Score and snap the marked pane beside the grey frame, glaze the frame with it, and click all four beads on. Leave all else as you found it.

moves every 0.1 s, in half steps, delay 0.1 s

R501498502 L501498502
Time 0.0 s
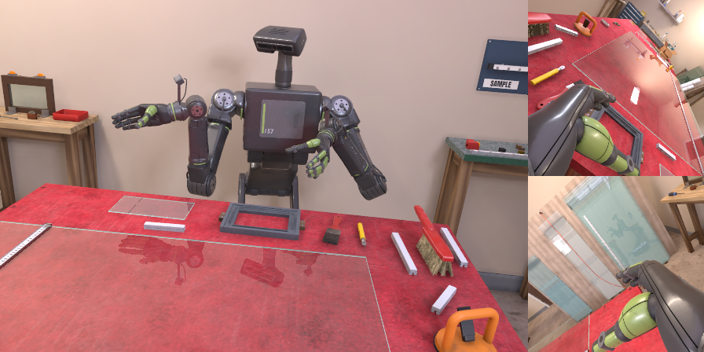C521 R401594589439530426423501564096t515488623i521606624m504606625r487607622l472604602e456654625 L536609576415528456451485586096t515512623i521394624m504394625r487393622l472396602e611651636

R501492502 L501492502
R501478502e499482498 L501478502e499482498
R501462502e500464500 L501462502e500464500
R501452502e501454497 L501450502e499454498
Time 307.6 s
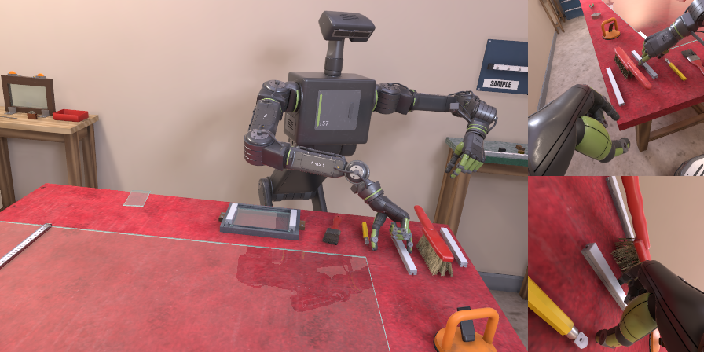C521 R597649516498586450600500495053t515500624i515593625m506543574r490540566l479540559e504600567 L657614583457590503507500600018t515476625i515430625m506457575r490460566l479461560e700579679

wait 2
R497500501
R496500500
Ri500501500
hold
R497500501
hold
Rt501507500i500494500
R497498501t501513500i500488500
R497496501i500488500
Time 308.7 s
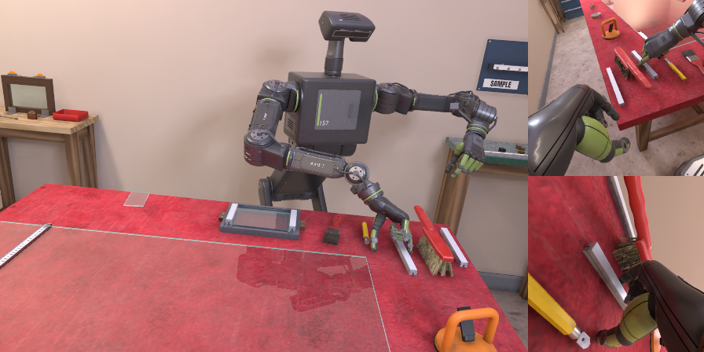C521 R596650516498586450600500495052t514501624i515593625m506543574r490540566l479540559e504600567 L657614583457590503507500600018t515476625i515430625m506457575r490460566l479461560e700579679

Rt501512500i500488500
R499496502t500511500i500488500
Rt500510500i500488500
Rt500508500i500495500
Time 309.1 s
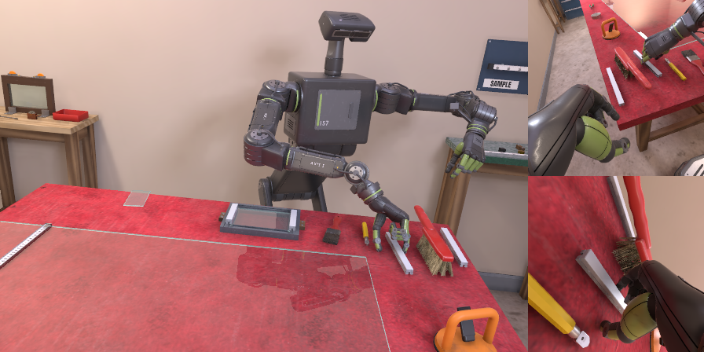C521 R596649516497586450600500495027t514518624i515576625m506543574r490540566l479540559e504600567 L657614583457590503507500600018t515476625i515430625m506457575r490460566l479461560e700579679

Rt500502500i500495500
Rt501502500
Ri501495499
Rt501510498i501489497m500500498r500500498l500500499
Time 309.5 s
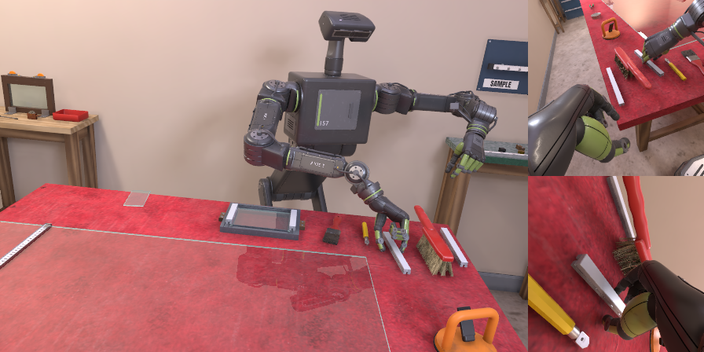C521 R596649516498586450600500495020t514522624i515571626m506543574r490540566l479540559e504600567 L657614583457590503507500600018t515476625i515430625m506457575r490460566l479461560e700579679

R497498501t501516496i502483495m500500497r500500497l500500497
Rt501515496i502485496m500500497r500500497
Rt500493502i499508503m500500502r500500502l500500501
Rt499491502i498511503m500500502r500500502l500500502
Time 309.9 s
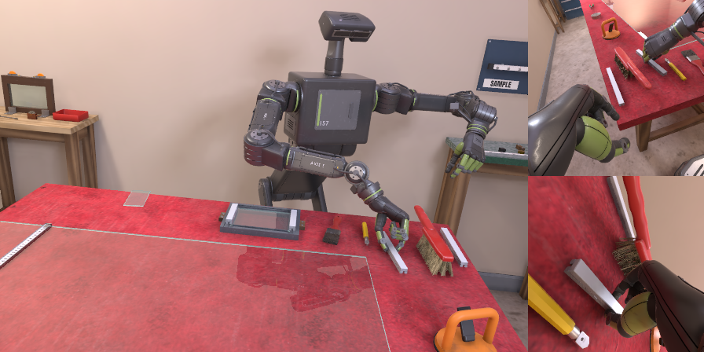C521 R596649516498586450600500495005t515532622i516560623m506543571r490540563l479540557e504600567 L657614583457590503507500600018t515476625i515430625m506457575r490460566l479461560e700579679

Rt499490502i498512502m500500502r500500502
Rt500497500i499504500m500501501r500500501l500500501
hold
Ri500498500
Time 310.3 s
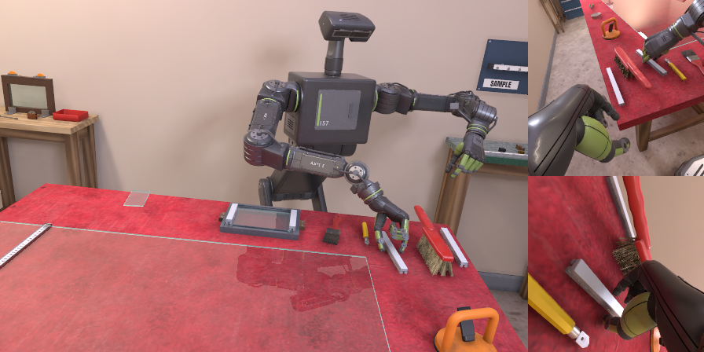C521 R596649516498586450600500495019t515524624i515571626m506544574r490540566l478539559e504600567 L657614583457590503507500600018t515476625i515430625m506457575r490460566l479461560e700579679

Rt500501500
Ri500498500
Rt500504501i500494500 L496496500
R497496501500496500500t500504500 L488494489500498500500
R496494498500492500500t500505500i500494500 L478492477
R495496497500492500500t500505500i501493500 L467490463501496498500
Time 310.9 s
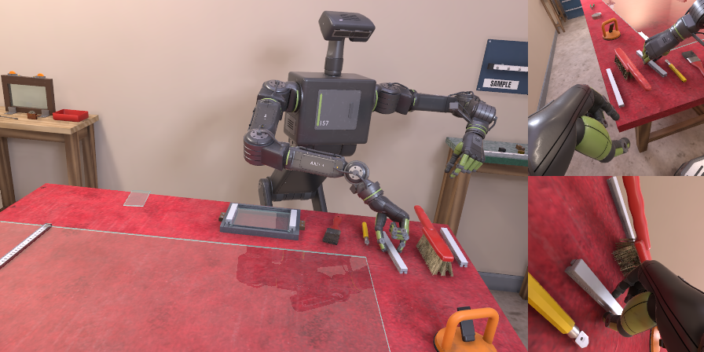C521 R596649516499586450600500497013t515527625i515566626m506544574r490540566l478539559e504600567 L656614581457590503506500600018t515476625i515430625m506457575r490460566l479461560e700579678

R496496498500492500500t500504500i501493500 L459490454501494498500
Rt500504500i501493500 L454490449500494500500
Rt500502499i500497499 L456494450498494499500e496500437
Rt501508498i501492497m500500499r500500499l501500499 L456496450498494499500
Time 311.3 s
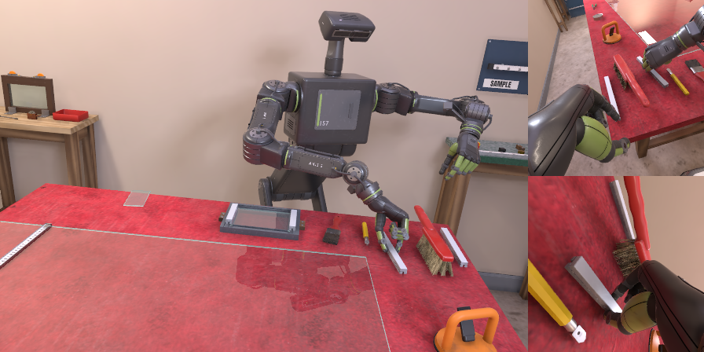C521 R596649515501587450600500502007t515530625i516560627m506544574r490540566l478539559e504599567 L647612571457590502503499600018t515476625i515430625m506457575r490460566l479461560e700581666

Rt501515495i502486494m500500497r500500497l501500497 L456496450500494500500
R497496501t502519494i503483493 L456500450500494500500
Ri503484494m500500497r500500497 L456502450498494499500
Rm500500497r500500497l501501498 L454502449498494499500
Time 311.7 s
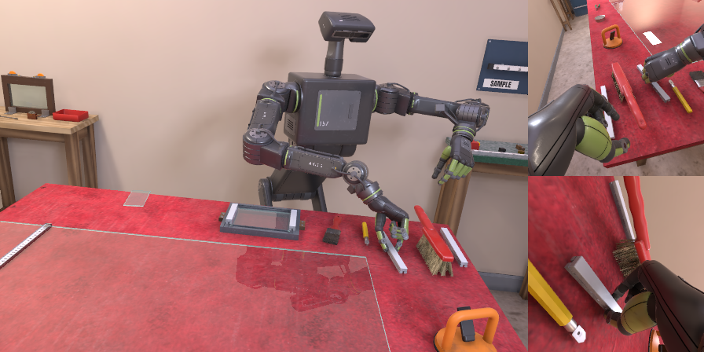C521 R596649515501586450600500502005t515531624i516559625m506544572r490540563l479540557e504599567 L638613560457590500498499600018t515476625i515430625m506457575r490460566l479461560e697581652

R499494502m500500497l501501498 L456502450500494500500
R497472501m500500497r500500497l500500498 L455504452500494500500
R497446501m500500497l500500498 L455506452498494499500
R497418501m500500497r500501497l500500498 L455508452498494499500
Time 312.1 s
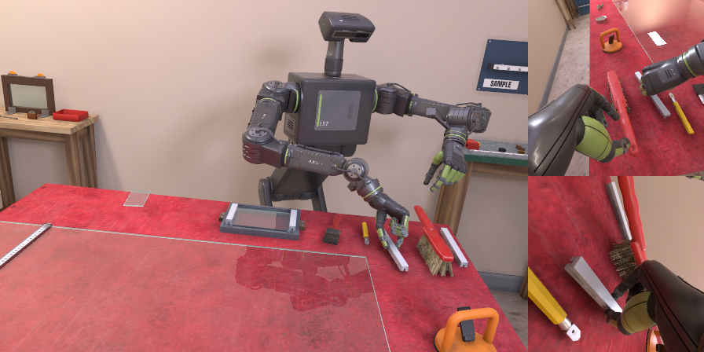C521 R596643515501586450600500502005t515531624i516559625m506544567r490540560l479540554e503597566 L627614548457590498494499600018t515476625i515430625m506457575r490460566l479461560e690583635

R493408501502504501500 L458508451
R470438484500524500500m500500497r500501498l500501498e487466495 L458510451500494500500
R447484468500542500500e479484501 L457512453499494502500
R433506459500552500500 L455512452497494501500
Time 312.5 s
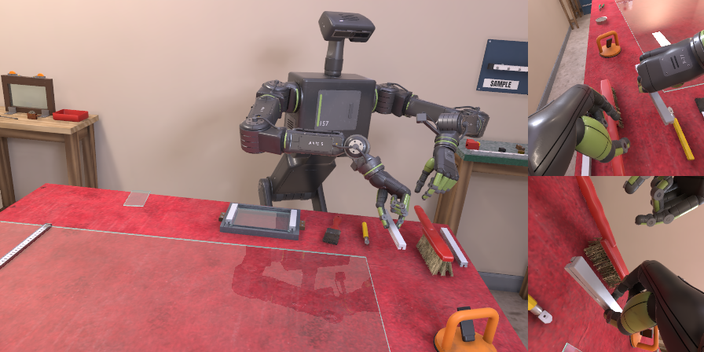C521 R592631513495586450599500490005t515531624i516559625m506544565r490541557l478541552e501591565 L619616538457590497490499600018t515476625i515430625m506457575r490460566l479461560e685584626

R432510458500554500500m500501499r499501499l500501499 L458514451498494499500
R433510459500554500500 L458514451500494500500
R433510459500554500500 L459516454500494500500
R436510458498554499500r500502499 L460518455498494499500e451502455
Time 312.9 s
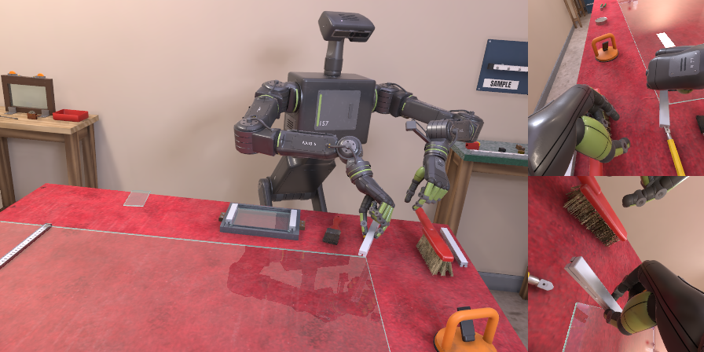C521 R574634503473587458585500447006t515531624i516559625m506545563r490542556l478542551e497592566 L608620526457590495486499599018t515476625i515430625m506457575r490460566l479461560e673586613

R438510459498552499500 L462520456498494499500e451504459
R448506466500542500500 L467516463e457506466
R460504477500532500500 L477514475e467506476
R479500489499518502500 L489506487497498501500
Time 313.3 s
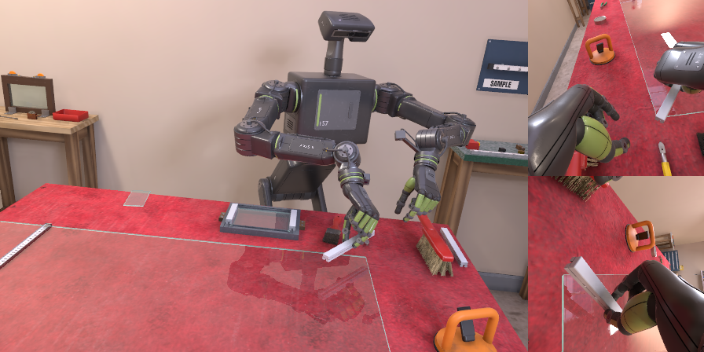C521 R562636496462587469563500423006t515531624i516559625m506545563r490543555l478542551e498593566 L601625517457590493483499599018t515476625i515430625m506457575r490460566l479461560e664587607

hold
hold
hold
hold
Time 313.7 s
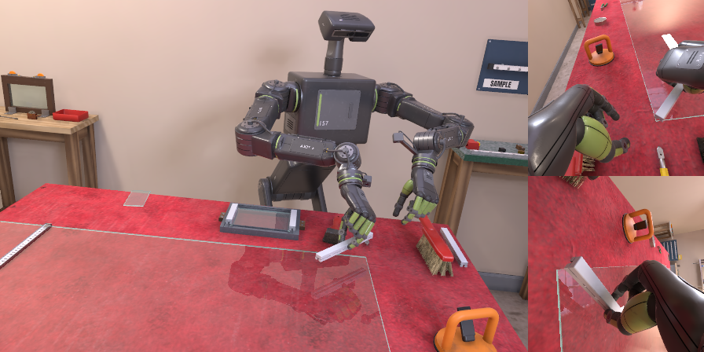C521 R561636496460587470561500421006t515531624i516559625m506545563r490543555l478542551e498593566 L600625517457590492483500598018t515476625i515430625m506457575r490460566l479461560e664588606

hold
R502496501 L501496503
R504496502
hold
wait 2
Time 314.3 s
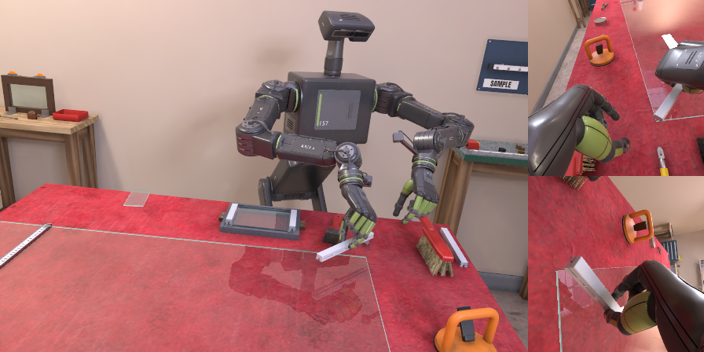C521 R561636495460587469561500421006t515531624i516559625m506545563r490543555l478542551e499593566 L600625517457590492483500598018t515476625i515430625m506457575r490460566l479461560e664587606

B499502497
B498506489
L503496504 B495513478
L504496504500500500500 B492521467
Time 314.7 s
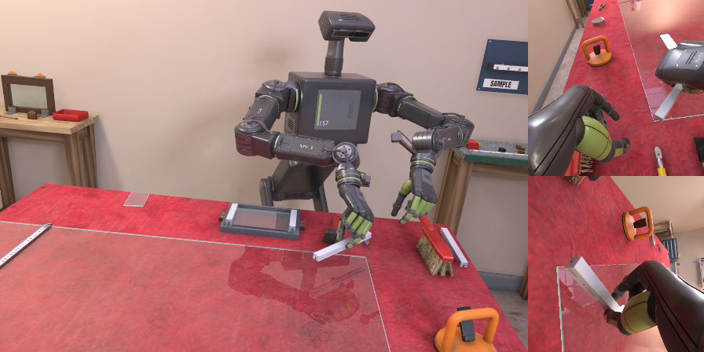C521 R557636497459587471559500419006t515531624i516559625m506545563r490543555l478542551e498593570 L597625517457590494486500599018t515476625i515430625m506457575r490460566l479461560e664587605

B490528456
B489534446
L501498503 B487539438
B486543432
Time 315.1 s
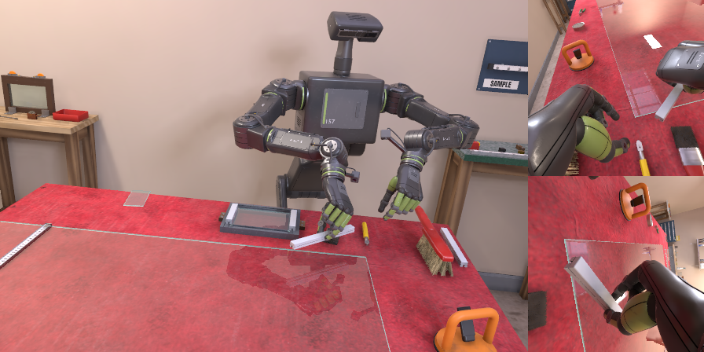C521 R544636509455587477545500411006t515531624i516559625m506545563r490543555l478542551e496593590 L587624522456590501501500600018t515476625i515430625m506457575r490460566l479461560e666587599

B485546427
B485548424
Rt503518494 B485549423
B485549423
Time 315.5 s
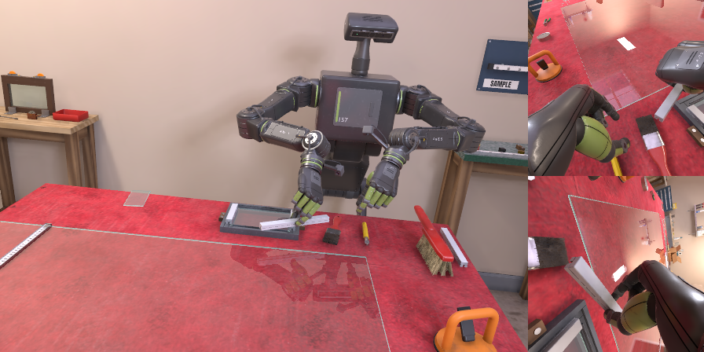C521 R527636529451587488524500403006t515531624i516559625m506545563r490543555l478542551e499593619 L572624533458590510524500597018t515476625i515430625m506457575r490460566l479461560e666587588

B485548425
B486545428
B487541434
B488536442
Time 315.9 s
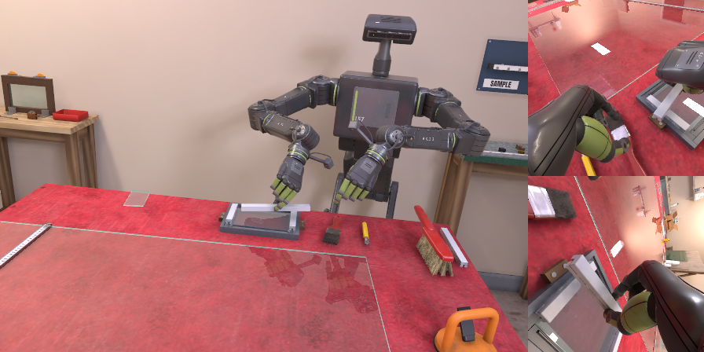C521 R516636551450587499502500400006t516532624i516559625m506545563r490543555l478542551e508593645 L561625545461590520545500589018t515476625i515430625m506457575r490460566l479461560e664587579

B489531451
B491525460
B494518470
B496511482
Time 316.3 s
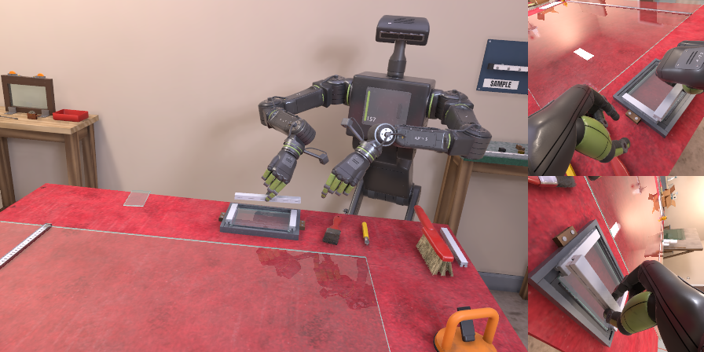C521 R512636565450586505490500401006t516532624i516559625m506545563r490543555l478542551e516593659 L555624553464590524556500583018t515476625i515430625m506457575r490460566l479461560e663587574

hold
hold
L499504504 B500500500
L498532507
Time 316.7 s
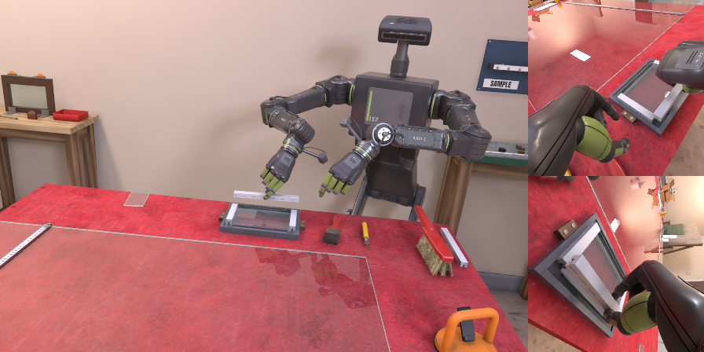C521 R511636566450587506489500401006t516532624i516559625m506545563r490543555l478542551e517593660 L554625554464590525557500582018t515476625i515430625m506457575r490460566l479461560e663588573

L499558509500502500500
L500546506
L501516504
hold
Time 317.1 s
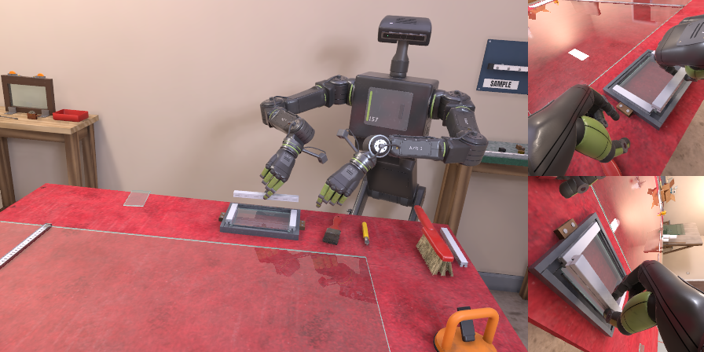C521 R512636566450587506488500401006t516532624i516559625m506545563r490543555l478542551e517593660 L554634555464590525557500582018t515476625i515430625m506457575r490460566l479461560e662592574

hold
R501506504496500501500
R502516506493502504500
R502524508491502505500
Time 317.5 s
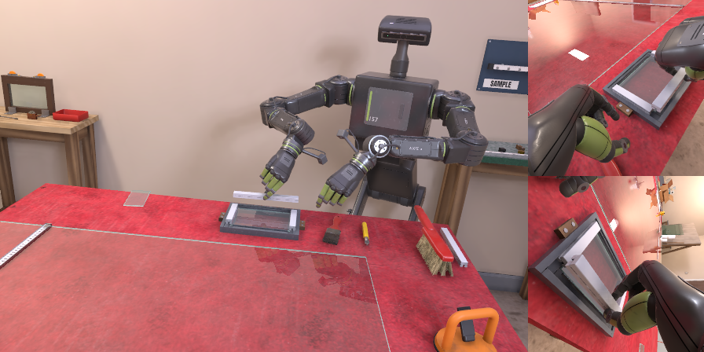C521 R511638567449586504488498401006t516532624i516559625m506545563r490543555l478542551e516594661 L554634555464590525557500582018t515476625i515430625m506457575r490460566l479461560e662592574

R502524506492502502500
R501522502496500501500
R502516499
R504510499
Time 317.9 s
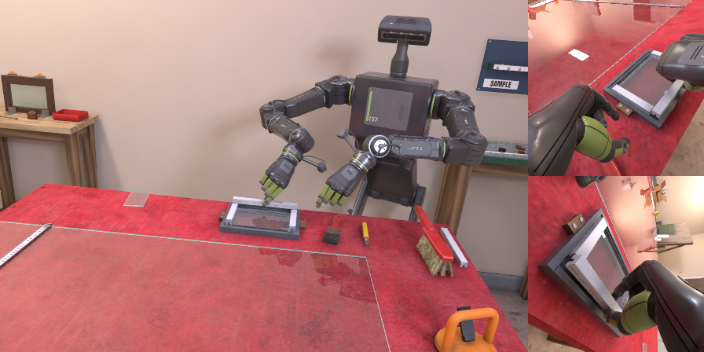C521 R511643567448585502487494401006t516532624i516559625m506545563r490543555l478542551e517598662 L554634555464590525557500582018t515476625i515430625m506457575r490460566l479461560e662592574

R504508499
R502506499
R501504502
hold
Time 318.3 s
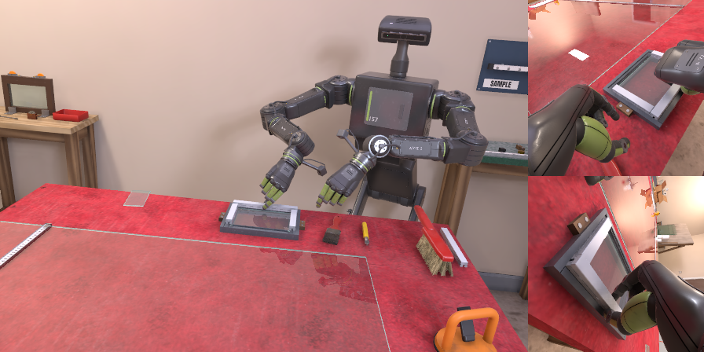C521 R511645566448585502487494401005t516532624i516559626m506545563r490543555l478542551e517598662 L554634555464590525557500582018t515476625i515430625m506457575r490460566l479461560e662592574

R501500502
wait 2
R501498502t501509498i501491498
Rt501500500i500499500
R503496501t500497500i500502500
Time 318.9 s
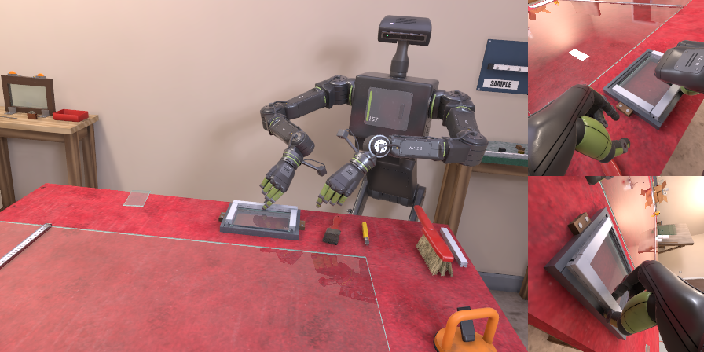C521 R511645566448585502487494401006t515532624i516560626m506545563r490543555l478542551e517598662 L554634555464590525557500582018t515476625i515430625m506457575r490460566l479461560e662592574

R501494502t500495500i500503499
R501488502t500494500i499507499m500500502r500499502l500499501
R503480501t500496500m500498506r500496504l501497503
R501478491t500499500i499504500m500499504r500499505l500499504
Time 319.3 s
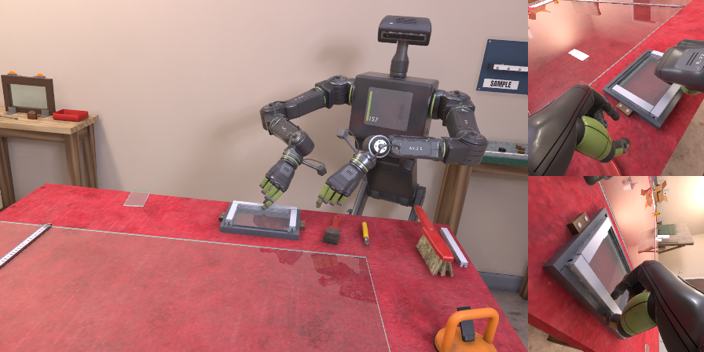C521 R511643566448585502487494401014t515526624i516565625m506545564r490543557l478541551e517598662 L554634555464590525557500582018t515476625i515430625m506457575r490460566l479461560e662592574

R499482482m500498505r500499503l500499503
R497492478m500498504r500500506l501499506
R498506480i500499500
R501516489m500500502r500500504
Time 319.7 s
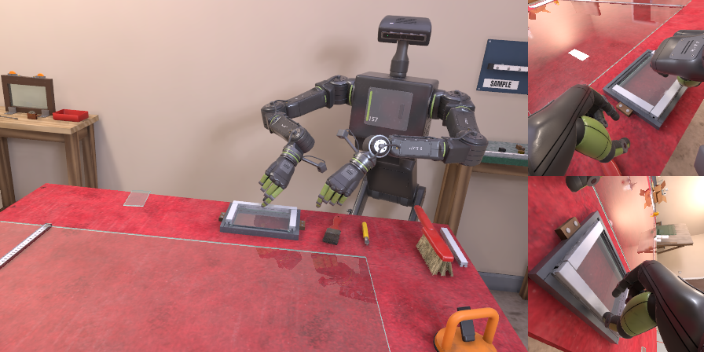C521 R511641563448585502487494401014t515526624i515568625m506542571r490540563l479539557e519597659 L554634555464590525557500582018t515476625i515430625m506457575r490460566l479461560e662592574

R504522499m500501502r500500502
R501530502
R497536503t506501501m500501502
R493536504
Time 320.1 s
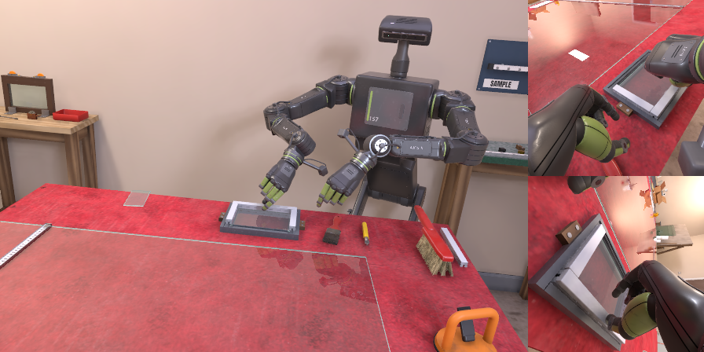C521 R512643561447585501488494401016t508525623i515567625m507543573r490540566l479539559e520598657 L555633555464590525557500582018t515476625i515430625m506457575r490460566l479461560e662592574

Rt512503501
Rt515504501
Rt517504501
R487528506t518505501 L497496499t500499500
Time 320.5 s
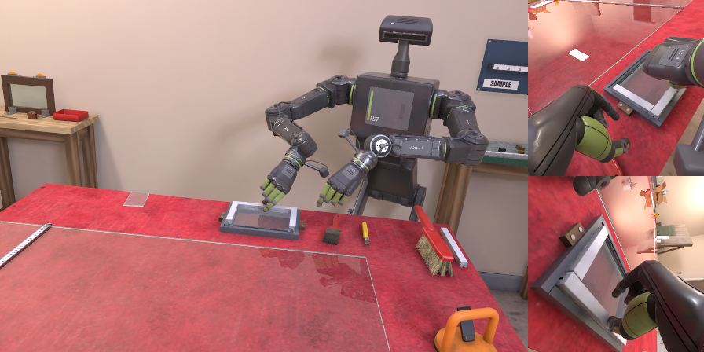C521 R512643561447585502488494401016t506524623i515567625m507543574r490540566l479539559e521598657 L555634555464590525557500582018t515476625i515430625m506457575r490460566l479461560e662593574

R487514506t519505501 L509480495495504497500
R488500510499500496500t520502501i500502500e487492512 L524460490491508497500
R496484526496500489500t519502500 L542442487487514493500
R506474546496498480500t515500500i500502500 L559428486482520491500
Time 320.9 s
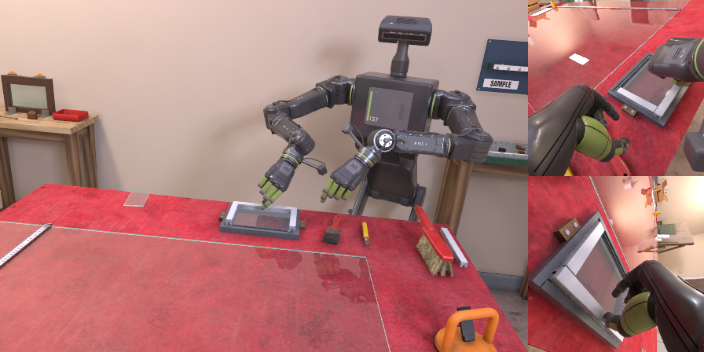C521 R510642562448585503487495401013t516527625i515568625m507543574r490540566l479539559e520597657 L558628553467592522561503579017t515476625i515430625m506457575r490460566l479461560e664590573

R513466563496500474500t509497500 L573424486480524489500e558452490
R513464569497500471500t493497500 L579432486478524490500e565452494
R511468570497500471500t488497500 L585444482476526489500e565462499
R511472568499500471500t489498500 L586452480475528487500
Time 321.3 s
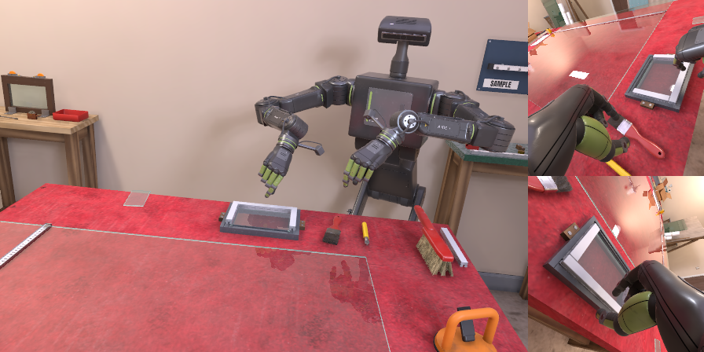C521 R514635576467595499486495401017t521525625i515570625m507543574r490540566l479539559e510595673 L576613548478597510576511565017t515475625i515430625m506457575r490460566l479461560e681579571

R510472566499500471500t494499500 L589460477475530487500
R510474566499500471500 L593472477475530487500
R508470567499500471500 L595482477473530487500
R511470568499500471500 L596490479471532486500
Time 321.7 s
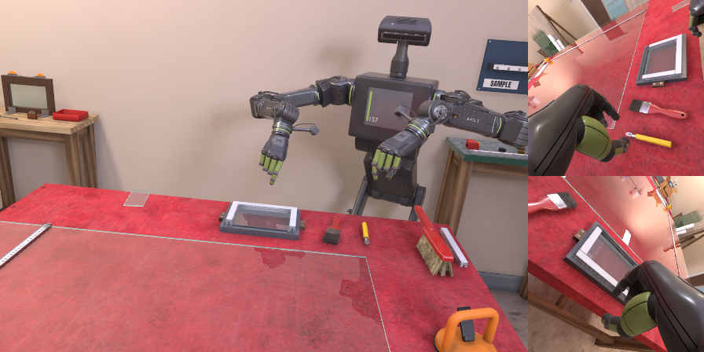C521 R517630589485599498486496401018t516524625i515570625m507543574r490540566l479539559e506593684 L594606543487599496587514547017t515475625i515430625m506457575r490460566l479461560e693576572

R510472566499500471500 L596504479472532485500
R510474566499500471500 L596516479472530485500e571502528
R508474567499500471500 L594530479472530485500
R508474567500500473500 L590536480473530487500
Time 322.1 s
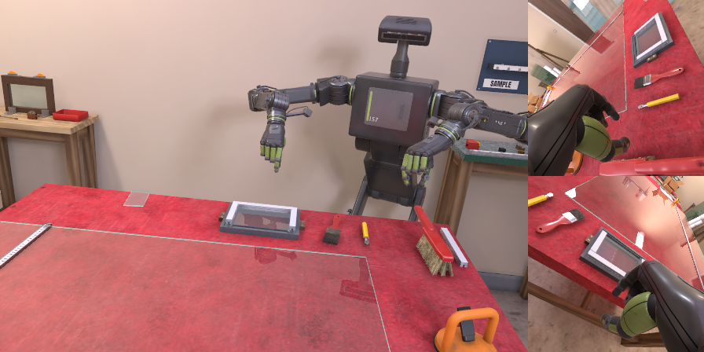C521 R521624605509599496485497401018t515524625i515570625m507543574r490540566l479539559e503589704 L617609536494596474597512519017t515475625i515430625m506457575r490460566l479461560e713577579

R510474566500500473500 L586546482475528487500
R509472564499500471500 L585554482477528488500
R507474565499500471500 L576564483478526490500
R507476563498500473500 L568568483480522489500
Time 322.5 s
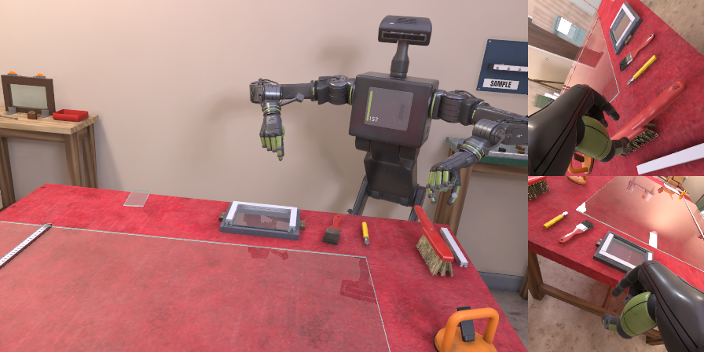C521 R524618618529595494485499401018t515524625i515570625m507543574r490540566l479539559e504584719 L635621530494590458600505498017t515475625i515430625m506457575r490460566l479461560e726581587

R506480555499500477500 L553560490485516492500
R506484540500500481500 L537546493488512495500
R503490522 L522526495
L506508500497502499500
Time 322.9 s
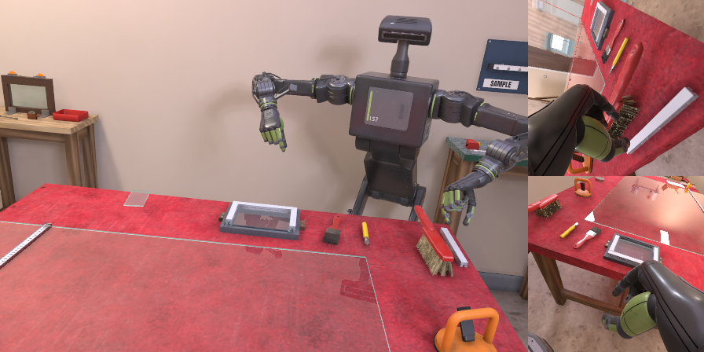C521 R526615627541591493484500401018t515524625i515570625m507543574r490540566l479539559e506581728 L643631528494587450599501489017t515475625i515430625m506457575r490460566l479461560e730583591

hold
hold
hold
hold
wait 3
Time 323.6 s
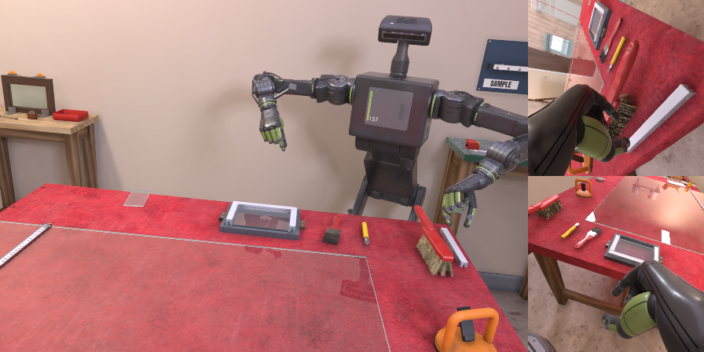C521 R526615627542591494485500401018t515524625i515570625m507543574r490540566l479539559e507580729 L644632528494586450599500488017t515475625i515430625m506457575r490460566l479461560e730583591

L500516500
L500538500
L500558500500498500500
L500564500e489514493
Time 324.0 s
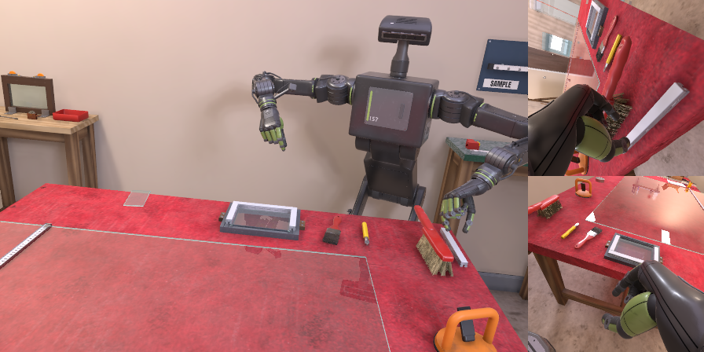C521 R526615627542591494485500401018t515524625i515570625m507543574r490540566l479539559e507580729 L643639527494587450599500489017t515475625i515430625m506457575r490460566l479461560e729585591

L500552500500498500500e492508494
L500534500
L501522502
L501514504
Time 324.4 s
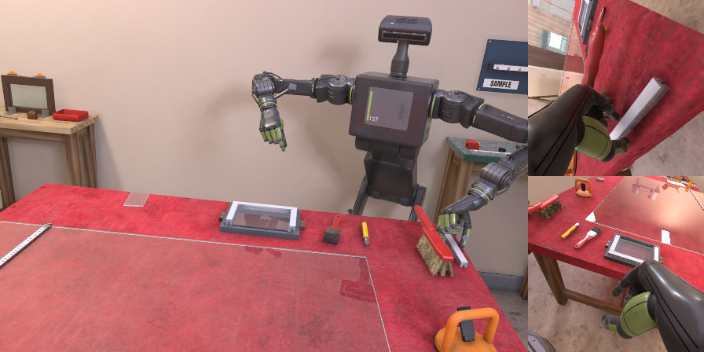C521 R526615627542591494485500401018t515524625i515570625m507543574r490540566l479539559e507580729 L643648527495587450599500490017t515475625i515430625m506457575r490460566l479461560e728587590

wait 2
L503506501t501501500
Lt502501499i501500500
R504500499 Lt502494500i501505500
R512502490 L503502503t501495500
R521506481499498498500 L504498505i500505500
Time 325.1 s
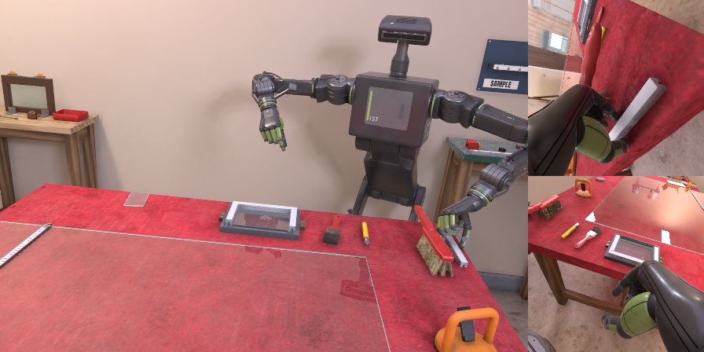C521 R526615627541591494484500401018t515524625i515570625m507543574r490540566l479539559e506581728 L643648527494586450599501490015t514474624i515431625m506457575r490460566l479461560e728587590

R534508468 L504494505t500495500i500506500
R541510462499498498500 L502490506t500496500i500505500
R544512459500496500500e490516449 Lt500496500i500505500
R544512459e492518448 Lt500495500i501506500
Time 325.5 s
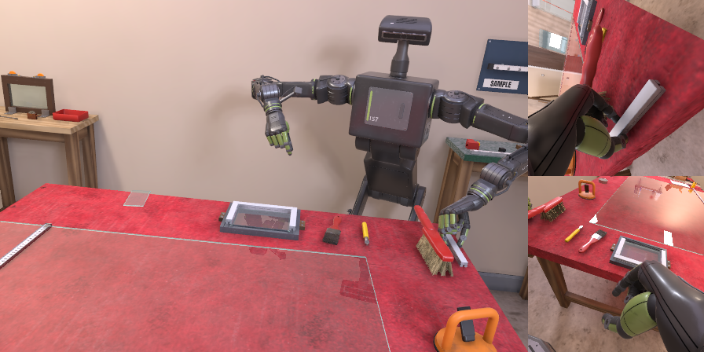C521 R533617619543590494486500401018t515524625i515570625m507543574r490540566l479539559e504585719 L643647528495587450599500490007t515469625i515437626m506457575r490460566l479461560e729586590

R544510459497498499500 L503496501t501496499i501505499m500500499r500500499
R546512461499498498500 Lt501490496i502511496m500500497r500500497l500500498
R545512461500498500500 Lt502483494i503516494
R544512459500496500500 Li503516494m500500497r500500497l500500497
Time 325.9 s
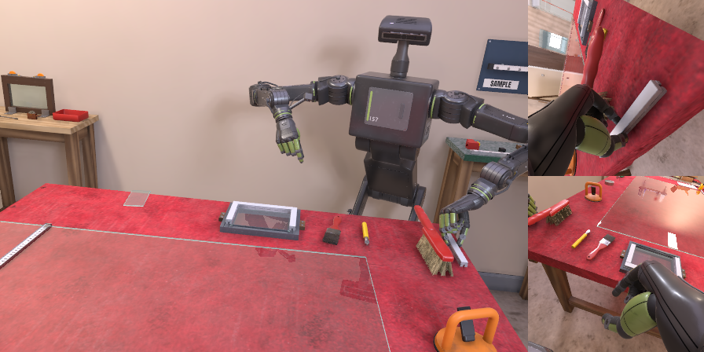C521 R542620610543590495488500401018t515524625i515570625m507543574r490540566l479539559e503590707 L644647528495587450599500490005t515468624i516440625m506457573r490460565l479460558e729586590

R544512459 Lt501482494i502516494m500500497r500500497
R542512460497498499500 L501494502m500500497r500500497l501499498
R543512462497498499500 L501474502t502483494m500500497r500500497l501499498
R545512461499498498500 L499446503m500500497r500500497l500499498
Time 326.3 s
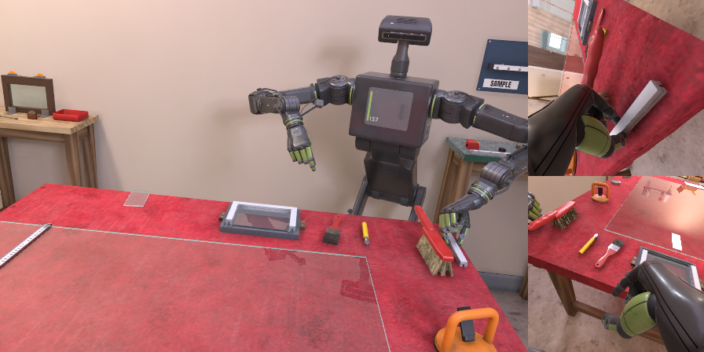C521 R551623600544590496490500400018t515524625i515570625m507543574r490540566l479539559e505595695 L644647528495587450599500490004t515467624i516440625m506456569r490460561l479460556e729586591

R544512459499498498500 L499418503
R542512460e515510445 L499402503m500500497r500499497l500500498
R543512462500498500500 L496400499500496500500
R543512462500496500500 L489412499501488497500m500500497l500499498
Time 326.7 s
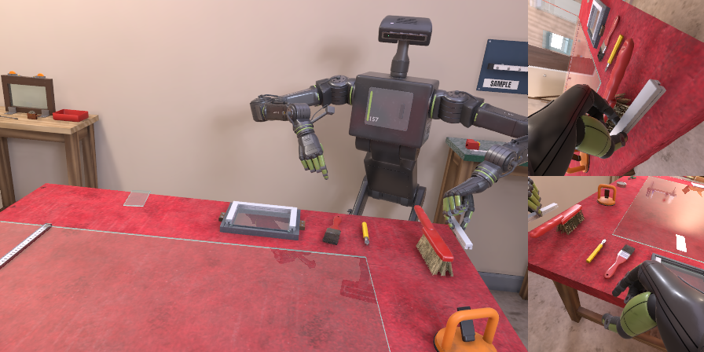C521 R561627591545589497492500400018t515524625i515570625m507543574r490540566l479539559e508597682 L644629528495587450600500490004t515467624i516440625m506456566r490459558l479459553e730582591

R542512460 L477446494501470497500
R542512460497498499500 L466480492499454498500m500499498r499499499l500499498e468488472
R542512460497498499500 L462498491498448501500
R541512462499498498500 L459496490498446501500
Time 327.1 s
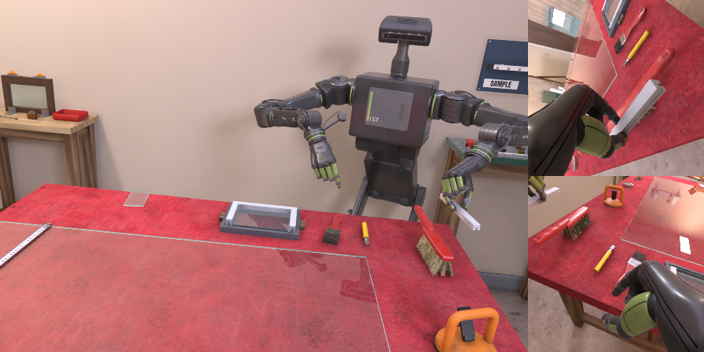C521 R570630581546589497494500400018t515524625i515570625m507543574r490540566l479539559e513600671 L639620526508587451599499515004t515467624i516440625m507456563r490458557l478458551e724579586

R543512462499498498500 L461498489500446500500r500498499
R542512460498498501500 L461494489498446501500
R543512462498498501500 L461494489498446501500
R541510462499498498500 L461496489498446501500
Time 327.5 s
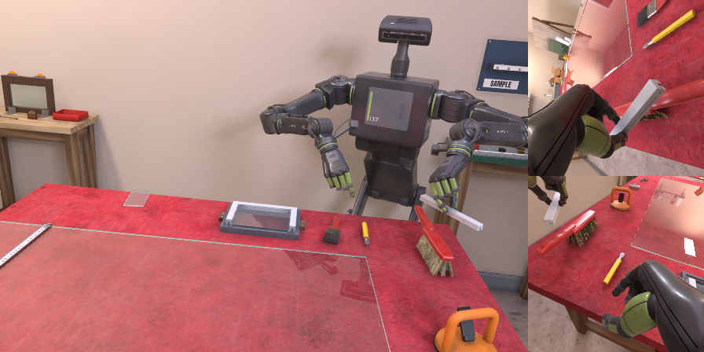C521 R579633572546589498496500400018t515524625i515570625m507543574r490540566l479539559e520603661 L631620524526587458585500553004t515467624i515440625m507455563r490457556l478458550e710581578

R534508468499498498500 L463496488497448499500
R525506478 L463496488499448498500
R514502490 L463496488499446498500
L463496488497446499500e405494483
